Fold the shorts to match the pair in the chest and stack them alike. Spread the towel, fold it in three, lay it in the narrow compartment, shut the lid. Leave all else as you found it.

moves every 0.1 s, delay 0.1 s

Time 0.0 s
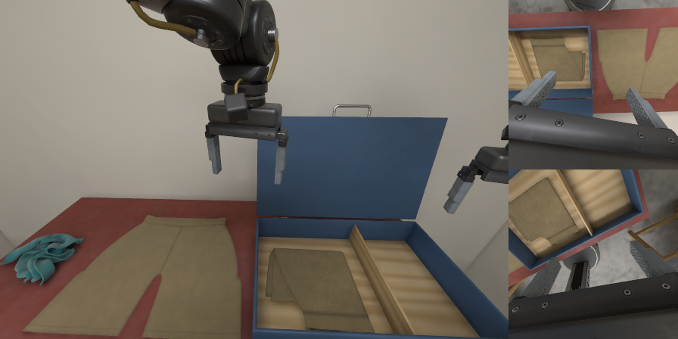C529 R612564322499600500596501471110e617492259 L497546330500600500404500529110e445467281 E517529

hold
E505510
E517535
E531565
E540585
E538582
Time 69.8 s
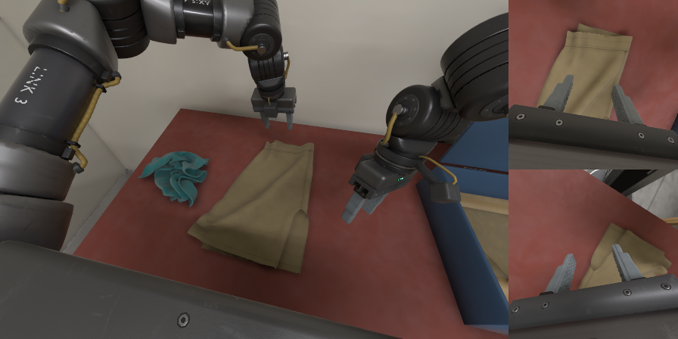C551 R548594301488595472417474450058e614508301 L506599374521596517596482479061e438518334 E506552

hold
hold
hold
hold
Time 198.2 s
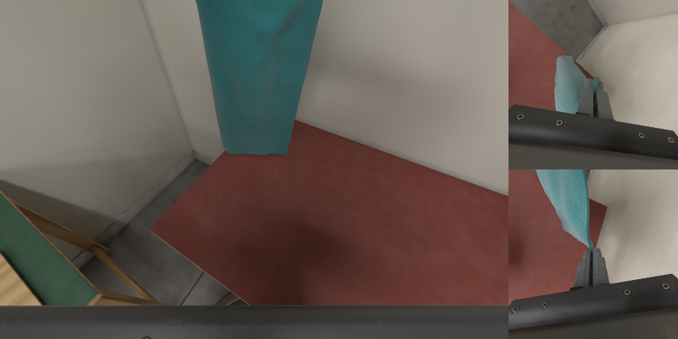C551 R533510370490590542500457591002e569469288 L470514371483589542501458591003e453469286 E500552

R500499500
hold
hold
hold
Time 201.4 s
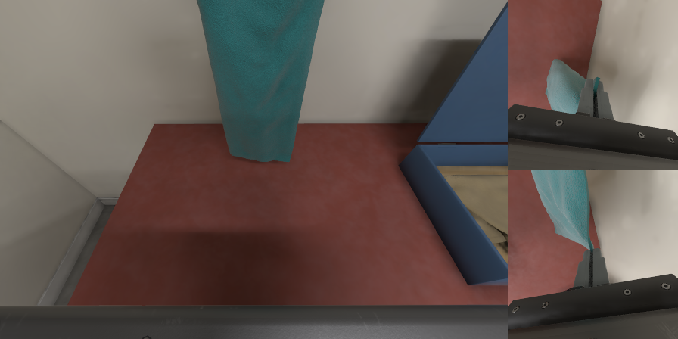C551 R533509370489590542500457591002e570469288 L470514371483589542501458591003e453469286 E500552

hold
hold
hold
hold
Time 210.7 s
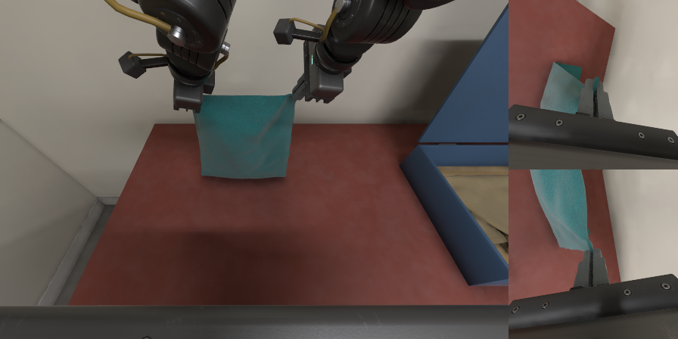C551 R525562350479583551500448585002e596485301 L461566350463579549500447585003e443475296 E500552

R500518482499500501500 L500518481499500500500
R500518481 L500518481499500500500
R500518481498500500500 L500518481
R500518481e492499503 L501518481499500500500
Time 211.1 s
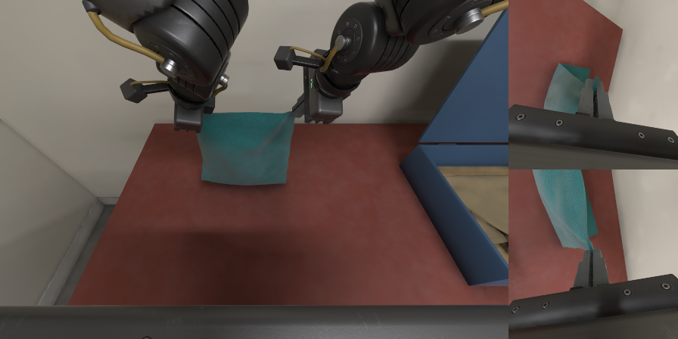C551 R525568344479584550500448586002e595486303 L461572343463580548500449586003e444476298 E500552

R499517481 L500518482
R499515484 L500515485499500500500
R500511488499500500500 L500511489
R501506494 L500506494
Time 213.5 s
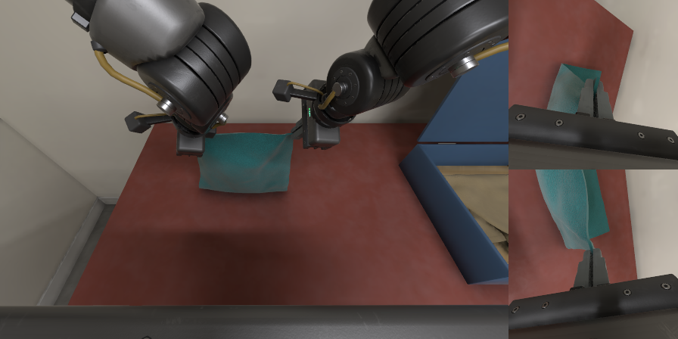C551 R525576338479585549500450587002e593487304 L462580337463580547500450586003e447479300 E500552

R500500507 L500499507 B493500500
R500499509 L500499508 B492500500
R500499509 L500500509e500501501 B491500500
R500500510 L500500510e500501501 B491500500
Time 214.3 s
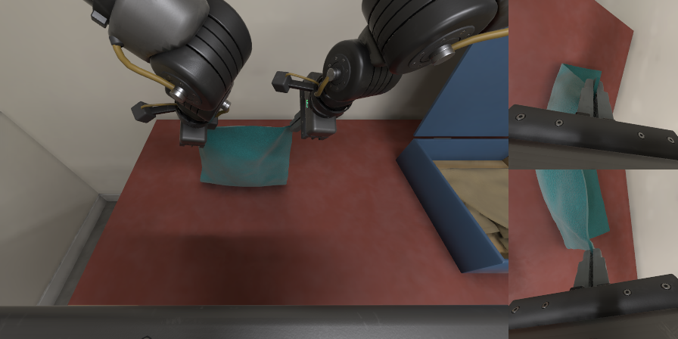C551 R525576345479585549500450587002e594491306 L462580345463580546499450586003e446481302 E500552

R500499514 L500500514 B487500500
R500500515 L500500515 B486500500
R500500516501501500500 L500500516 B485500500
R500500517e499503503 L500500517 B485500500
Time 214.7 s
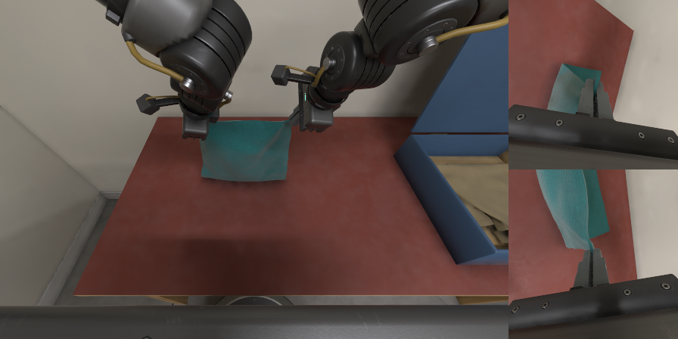C551 R525576350479585549500450587002e595493308 L462580350463580546499450586003e445483304 E500552

R500499517e499502503 L500499517 B485500500
R500500518e500504504 L499500518 B484500500
R500500518e500505504 L500500519 B483500500
R500500518e499506504 L500500518 B483500500
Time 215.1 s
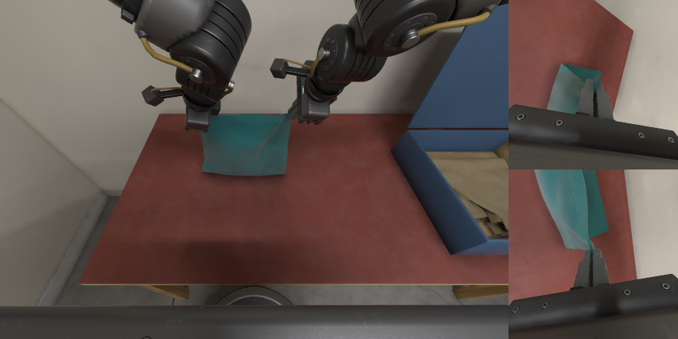C551 R525576357480585549500450586002e594494309 L461580357463580546499450586003e445485306 E500552

R500499519e499505504 L501499519 B483500500
R500499519 L500499519 B482500500
R500500520 L500500520 B482500500
R500500520 L500500520 B482500500
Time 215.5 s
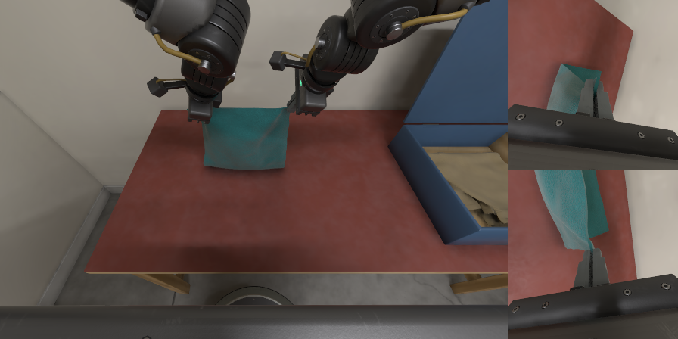C551 R525576364480585549500450586002e593496311 L462580364463580546499450587003e445487308 E500552

R500500520 L500499520 B482500500
R500500521 L500500521 B481500500
R500500520 L500499520 B481500500
R500499520 L500499520e506506504 B482500500
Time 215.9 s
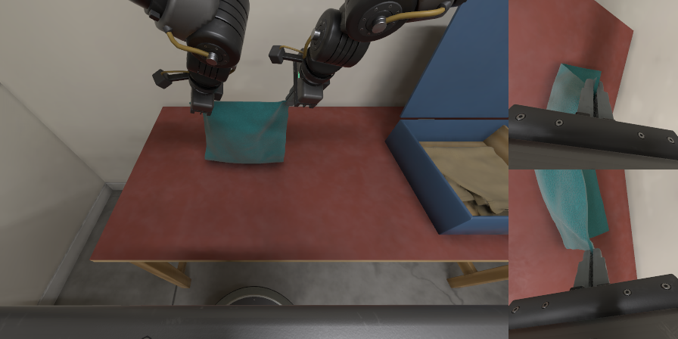C551 R525576372480585549500450586002e592499313 L462580372463580546499450587003e446490310 E500552

R500499520 L500500520 B482500500
R500500521 L500500521 B482500500
R500500520 L500500521 B481500500
R500500520e492503504 L499499520 B482500500
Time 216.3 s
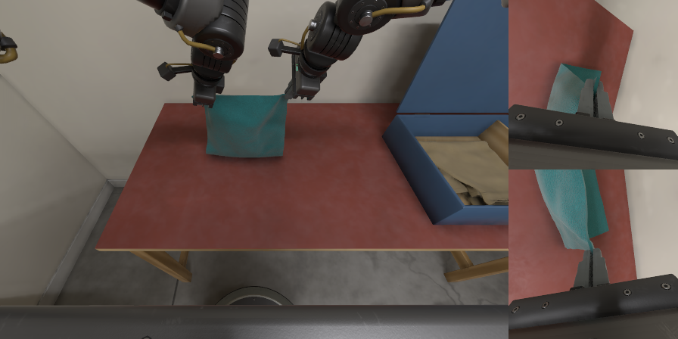C551 R525576380480585549500450586002e590501315 L462580380463580546499450586003e448493312 E500552

R500499519 L499500519 B482500500
R500499520 L500499519 B482500500
R499500519 L500500520 B482500500
R500500519 L500500519 B483500500
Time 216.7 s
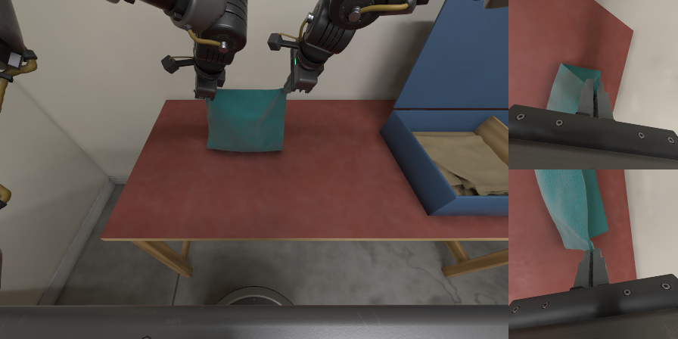C551 R525576387479585549500450586002e587502317 L461580387463580546499450587003e450497314 E500552

R500500518 L501500518 B484500500
R500500518 L500500518 B484500500
R500499517 L500500518 B484500500
R500500517 L500499517 B485500500
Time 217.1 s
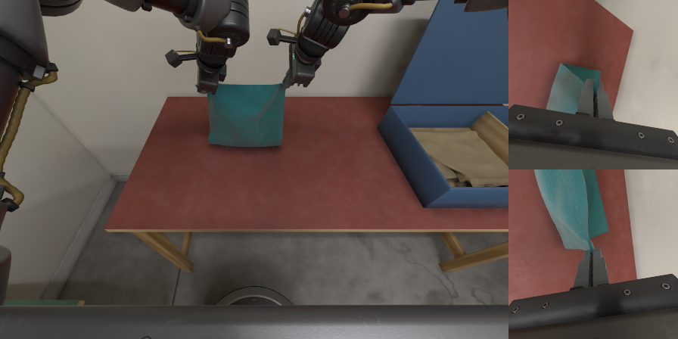C551 R525576394479585549500450586002e584505319 L461580394463580546499450586003e452501316 E500552

R500499516 L501499516 B486500500
R500500515 L500499515 B486500500
R500500515 L499500516 B486500500
R500500514 L500500514 B487500500
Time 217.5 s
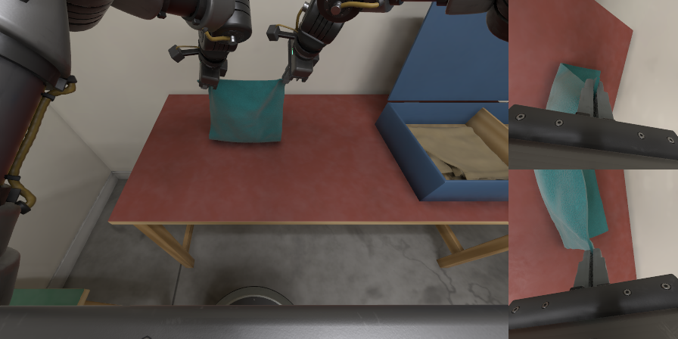C551 R525576400479585549500450586002e581507320 L461580400463580546499450587003e455505318 E500552

R500499513 L500499512 B489500500
R500500512 L500500512 B489500500
R500500512 L500500512 B490500500
R500500511 L500500511 B490500500
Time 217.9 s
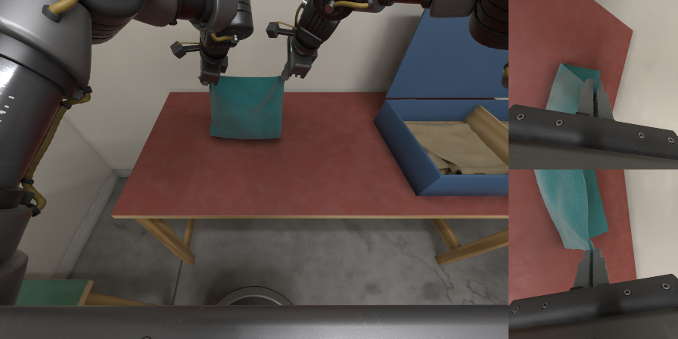C551 R525576405479585549500450586002e578508322 L461580405463580546499450586003e458509320 E500552

R500499509 L500499509 B492500500
R500499508 L500500508 B492500500
R500499508 L500500508 B493500500
R500501507 L500500507 B494500500
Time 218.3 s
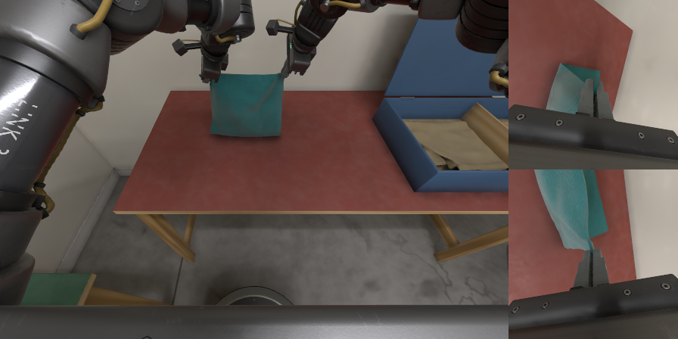C551 R525576409479584549500449586002e575510323 L461580408463580546499450586003e460512321 E500552

R500500506 L500499506 B495500500
R499500504 L500500505 B496500500
R500499503 L500500504 B497500500
R500500502 B498500500
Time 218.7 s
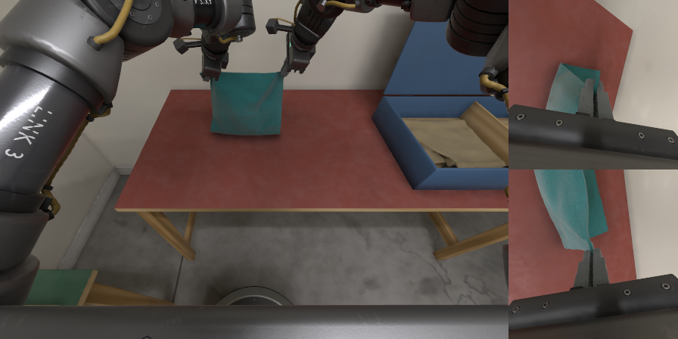C551 R525576411479584549500449586002e573511324 L461580411463580546499450586003e462514322 E500552

R500500502
hold
hold
hold
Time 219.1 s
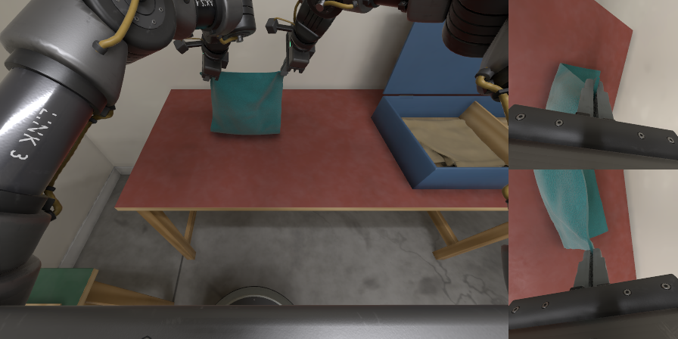C551 R525576411479584549500449586002e573511324 L461580411463580547499450586003e462515322 E500552

hold
hold
hold
R500500499 L500500499
R500504495 L500504495
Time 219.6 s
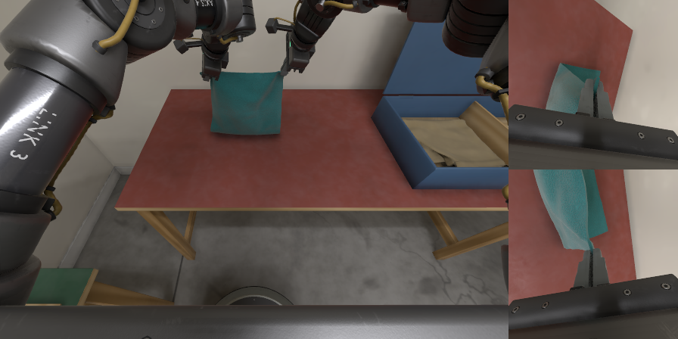C551 R525576411479584549500449586002e573511324 L461580411463580547499450586003e462515322 E500552

R500508490501500500500 L500508490501500500500e487496502
R500512484 L500513484e480495503
R499515480502500500500 L500516480502500500500e476495504
R500517478 L500517478e478495503
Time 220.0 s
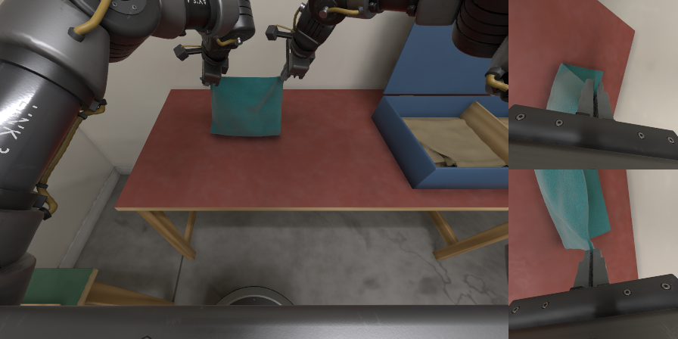C551 R525580406480584551500448586002e578511324 L461584406463580548499448586003e455513323 E500552

R500518477 L500517478502500500500
R501518478501500501500 L500517478
R500518479502499501500 L500518478501500500500
R500519479 L500518479501500500500
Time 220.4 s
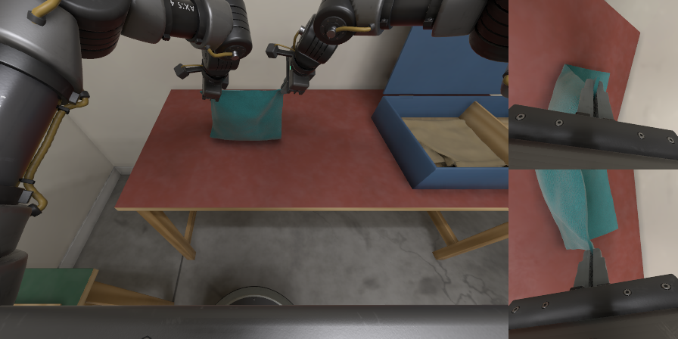C551 R525587398479583552500447585002e585513323 L461591398463579549499447585003e449511324 E500552

R500519478502500500500 L500519479502500500500
R500518478 L500519479
R500518478502500500500 L500519478502500500500
R500518479e506504500 L499518479
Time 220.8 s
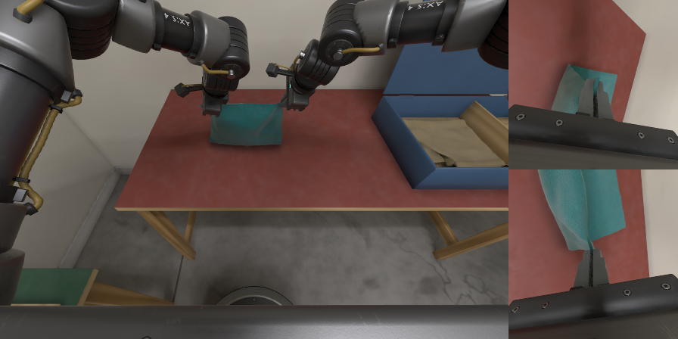C551 R525593390479582554500445583002e589515323 L462598390463578551499445583003e446512324 E500552

R500519479502500500500 L499518479502501500500
R500519479 L500519479
R500519479502500500500 L500520479502501500500e501505502
R500519479502500500500 L501520479502500500500e503505502
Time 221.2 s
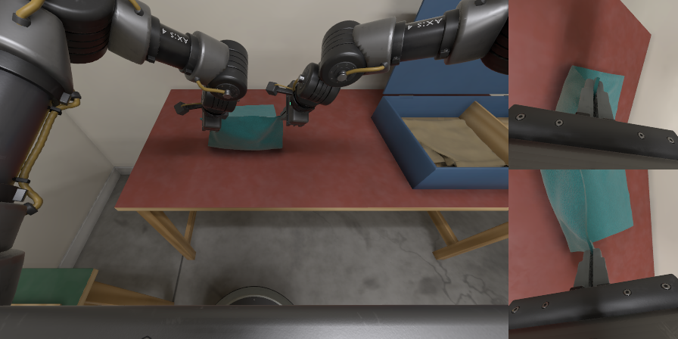C551 R525601382479580556500443582002e591517323 L461605382463577553500443582003e445514325 E500552

R501519480502500500500 L501519479502500499500e503506502
R500519480502500500500 L501519479502500499500e502509503
R499520479 L499520479502501499500e506506501
R499519479502500500500 L499520480e509506501
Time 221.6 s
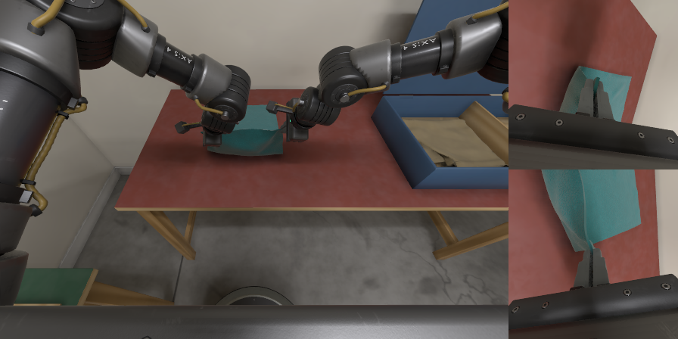C551 R525608375479579558500441581002e592520324 L462612374464576555500441581003e446516326 E500552

R500519479502500500500 L499519480502501500500
R501520479502500500500 L500519479502500500500
R500520480502500500500 L500519479502500499500
R500519480502500500500 L500519480502501499500
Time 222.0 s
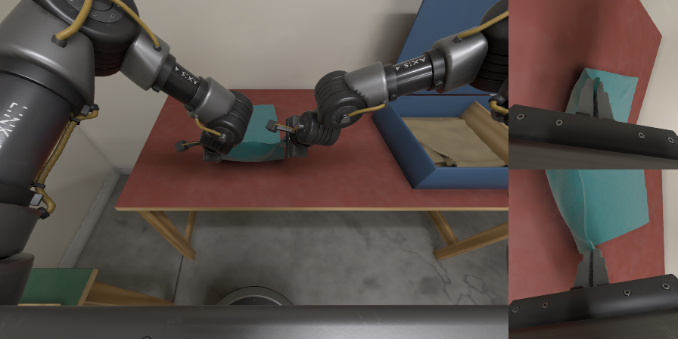C551 R525615367479578559500439579002e591525326 L461619367465575557500439579003e449520327 E500552

R499519479502500500500 L500518480502501499500
R500519479502500500500e492511505 L500517479502502498500
R500519479 L501517479
R500519480502500500500 L500517479502502498500
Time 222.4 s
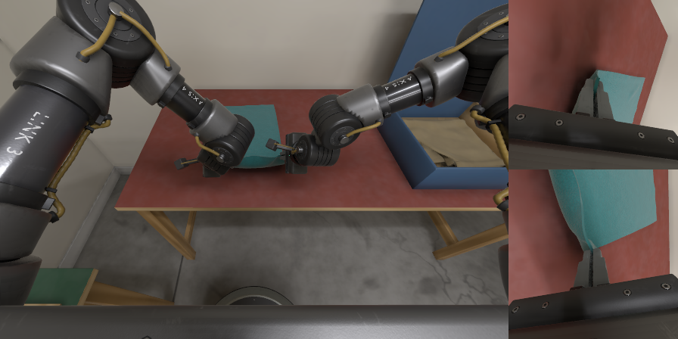C551 R525623359479576561500437578002e588530328 L461626359468574559500438578003e451525328 E500552

R499519479 L500517479502502498500
R500520479502500500500 L500517479502502497500
R500519479e491522505 L500516479502502498500
R500519479502500500500e491527505 L499516479502502498500
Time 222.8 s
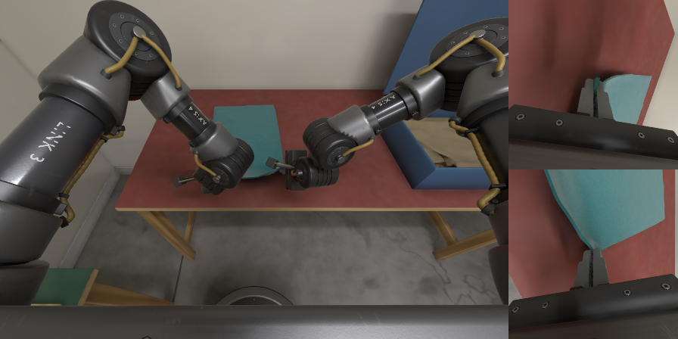C551 R525630351479575563500436577002e585537330 L461633351472574561500436577003e455531329 E500552

R500519479502500500500e488527505 L500516479502502497500
R500519479503500500500 L500515479502503497500
R499518480 L500515480502503497500e520517497
R500515483502500499500 L500512483502503497500e520516496
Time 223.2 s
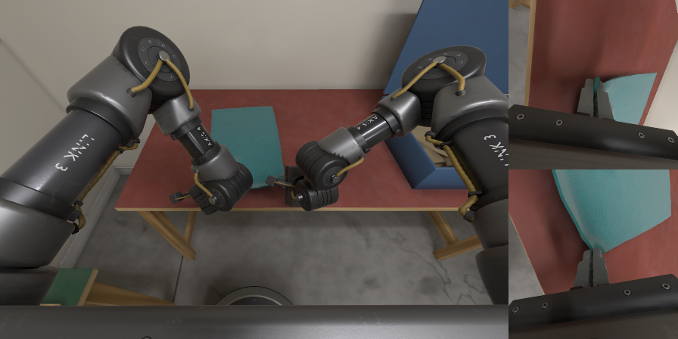C551 R525637343479573565500434575002e579545332 L461638343477573564500434575003e461538328 E500552

R500511487 L500509487e514513497
R500506493501500500500 L500505492
hold
L500500500501500500500
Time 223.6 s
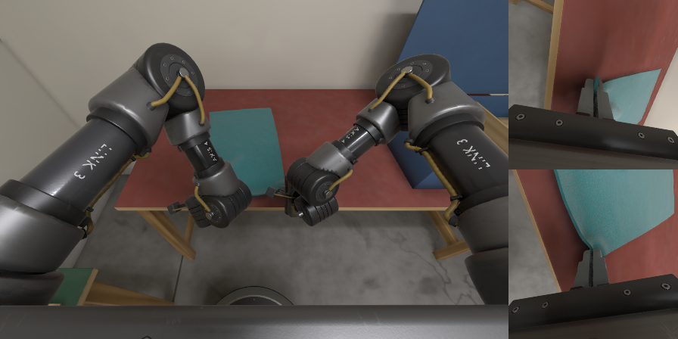C551 R525639340479573565500433574002e573548332 L462641340479573565500434575003e465541328 E500552

hold
hold
hold
R501500497
R502501494 L499499500
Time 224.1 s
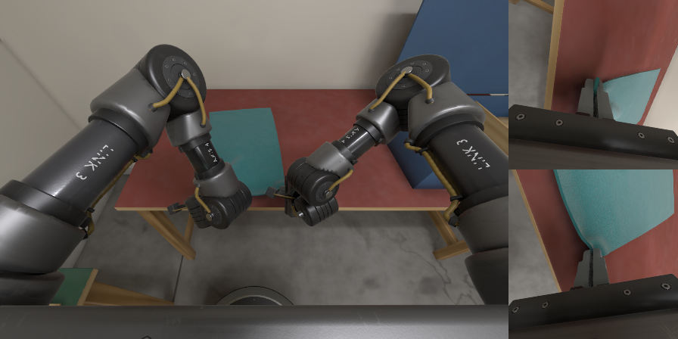C551 R525639340479573565500433574002e572548332 L462641340479573565500433574003e465542328 E500552

R503501491
R503501491 L498499501
R503501492 L498499501
R503501493
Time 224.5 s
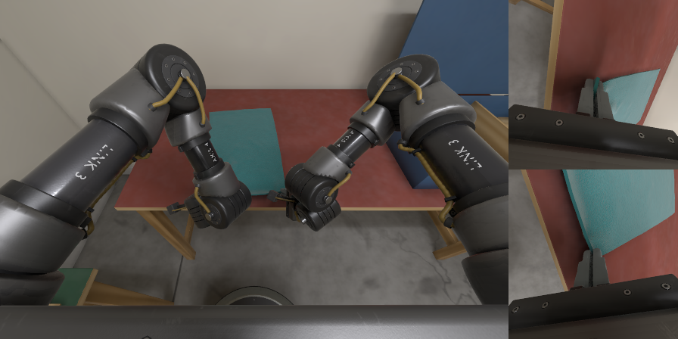C551 R526640337479573565500433574002e566548333 L461640340479573565500433574003e464541328 E500552

hold
R501500498
hold
hold
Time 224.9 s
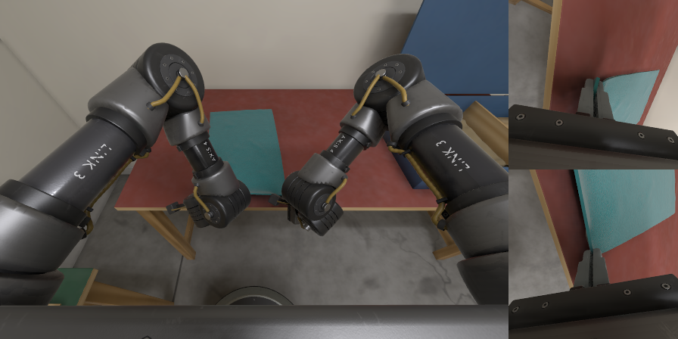C551 R526640336479573565500433574002e562547332 L461640340479573565500433574003e464541328 E500552

hold
R500499500500500500511 L499498500500500500511
R500498501500500500522 L499497500500500500521
L499496500
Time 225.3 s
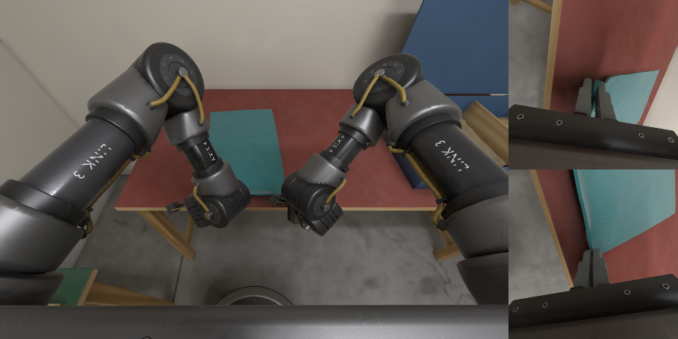C551 R527640336479573565500433574004e563547332 L461640340479573565500433574022e464540328 E500552

R500497500501500500530 L500497499500500500512
R501497499 L499497499
R501496498500500500500 L498497498
R502495497497500499500 L496494496497501499500
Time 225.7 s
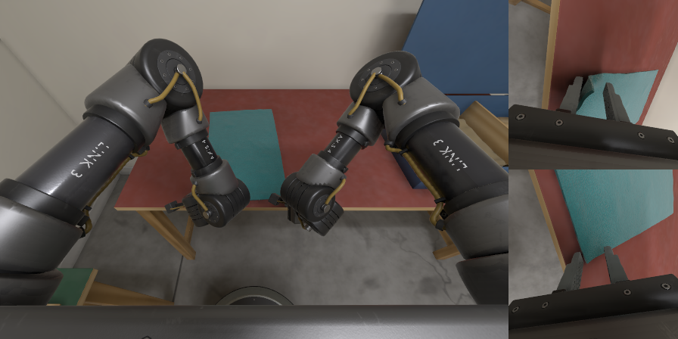C551 R527639336479572566500433574034e561546332 L460639340479573565500433574034e464540328 E500552

R502492494494501499503 L496491494494502498503
R503488493490501498500 L494486493490502497500
R502484492488501498500 L493484492488503496500
R502480495486501497500 L492480493487503495500
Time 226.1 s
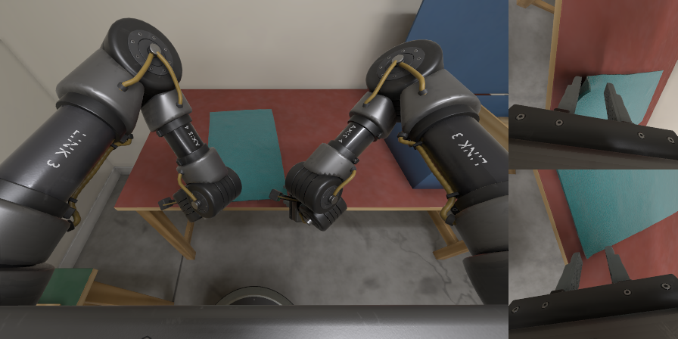C551 R528635333482579558500441581037e570540332 L458634338483580558500441581037e451531329 E500552

R501478497486502497500 L494478496486503495500
R501476502486502497500 L495475500486503494500
R501474506486502497503 L496474503486503494503
R501474509486502496500e521467489 L497475505486503494500
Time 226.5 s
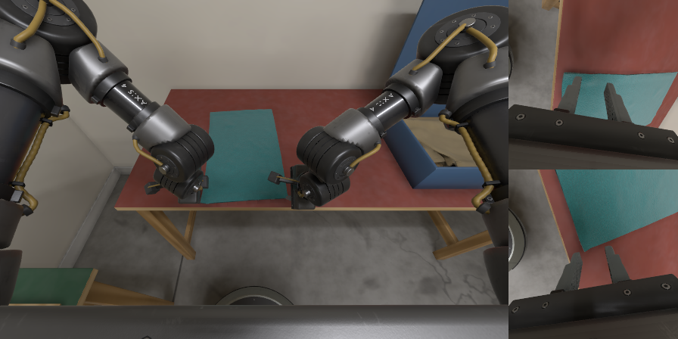C551 R528626333486589543499456590037e581529329 L456626337491590543499457590037e425519327 E500552

R500474511486502496500 L498476507487502495500
R501477513488501496500 L499478509488502496500e464482485
R500479515489501497500 L498480511489501497500
R502482518490501497500 L498481514490501498500
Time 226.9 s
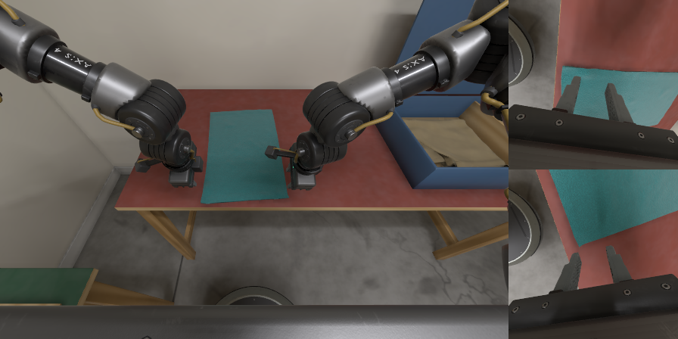C551 R528617338491595528499471596040e586519326 L456617340497596528500472596040e410513321 E500552

R501483520491501497500 L498483517491500499500
R501483524491500497500 L498482521491500499500
R500483526491500497500 L498484523491500499500
R499484529491500497500 L499485527491500499500
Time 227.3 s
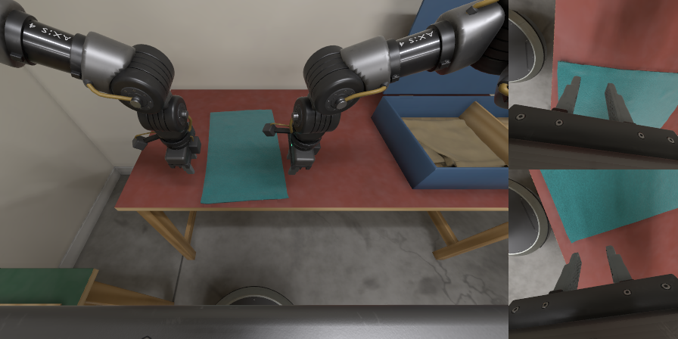C551 R529611347495599516499483599040e586516324 L455611347498599517500483599040e406510319 E500552

R499485531491501497500 L499486529491500499500
R500487534492501497500 L499487532491500499500
R500489535492501497500 L499488533492500499500e518499505
R500492530493500498500 L500491530493500499500e520500506
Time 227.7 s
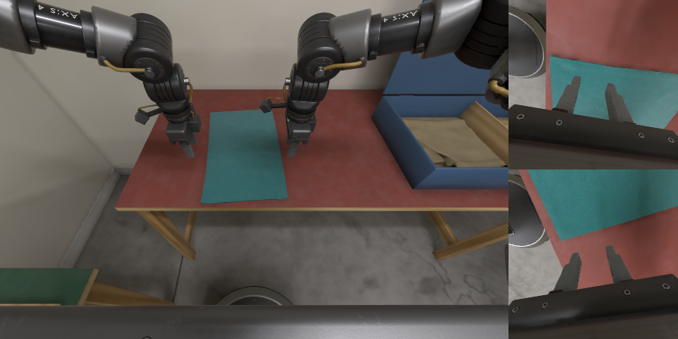C551 R528606359498600505499495600040e579515325 L454606359500600505500495600040e410510320 E500552

R499494523495500498500 L501493523495500500500
R500497514 L500497513
L500499505
R500499500500500500500
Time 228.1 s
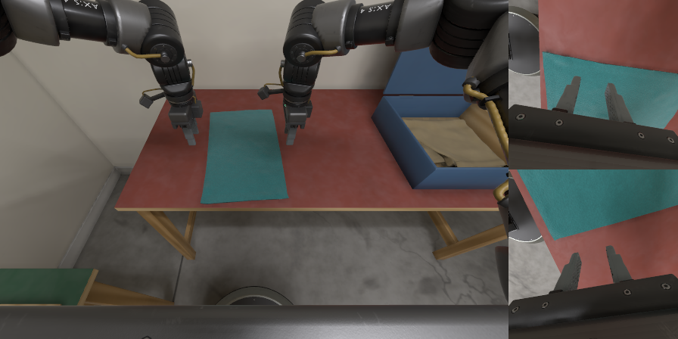C551 R528605365500600500499500600040e573515326 L454604365500600500500500600040e415511322 E500552

R500499499
hold
hold
hold
hold
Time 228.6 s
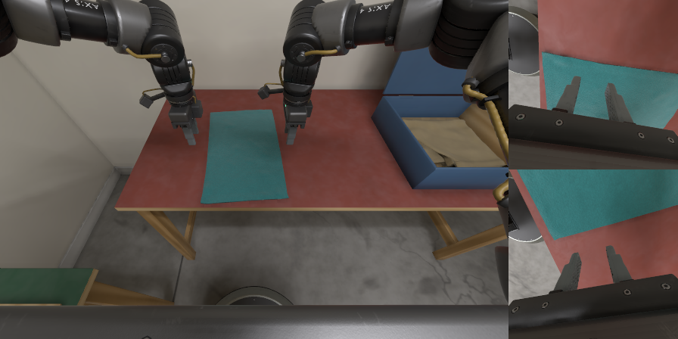C551 R528604365500600500499500600040e573515326 L454604365500600500500500600040e415511322 E500552

R500501500
hold
hold
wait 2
B506500500
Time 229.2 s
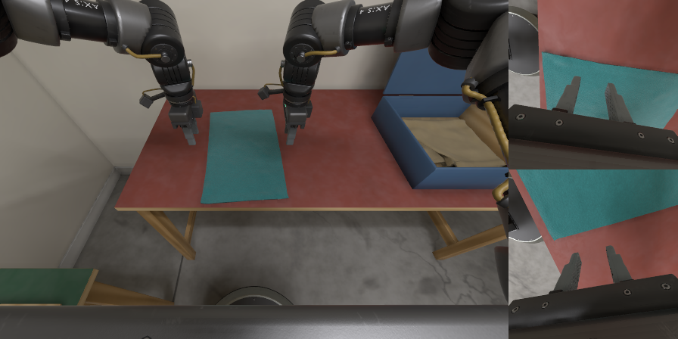C551 R528605365500600500499500600040e573516326 L454604365500600500500500600040e415511322 E500552

B517500500
B530500500
B541500500
B551500501
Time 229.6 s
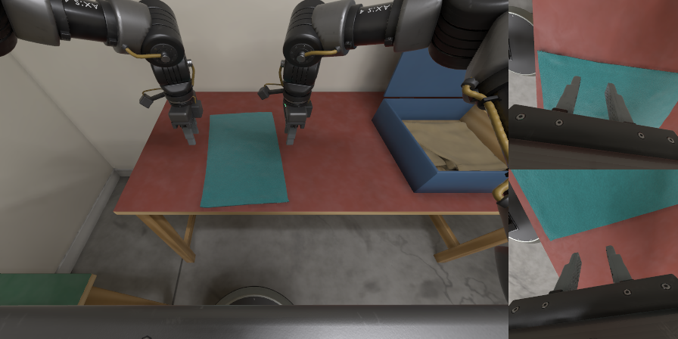C551 R528604366500600501499499600040e573516330 L454604365500600501500499600040e415511325 E500552

B559500501
B564500501
B567500501
B566500501
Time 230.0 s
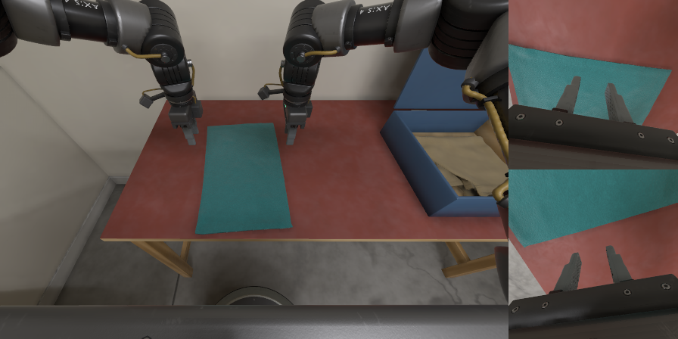C551 R528604365500600501499499600040e573516330 L454604365500600501500499600040e415511326 E500552

B563500501
B558500500
B551500500
B540500500
